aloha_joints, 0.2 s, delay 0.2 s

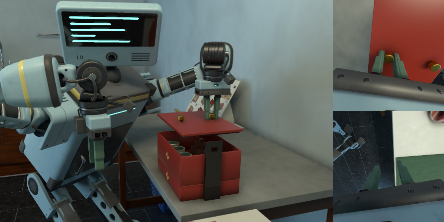R joints -3 113 59 119 115 -96 -13, 411 -337 191, 1 0 -100, 88 -48 1, 41. L joints 146 28 -85 95 112 -103 31, 493 115 229, -1 0 -100, -63 -78 0, 21. Torso joints 302. Base. Camera 955 -837 479, -55 81 -22, 83 56 1
[2.551, 0.495, -1.488, 1.651, 1.950, -1.803, 0.534, 0.19, -0.061, 1.981, 1.026, 2.083, 2.008, -1.679, -0.222, 0.37, 0.302, 0.000, 0.000, 0.000]

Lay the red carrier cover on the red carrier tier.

[2.535, 0.501, -1.489, 1.665, 1.943, -1.789, 0.539, 0.01, -0.060, 1.979, 1.026, 2.084, 2.009, -1.679, -0.221, 0.37, 0.302, 0.000, 0.000, 0.000]
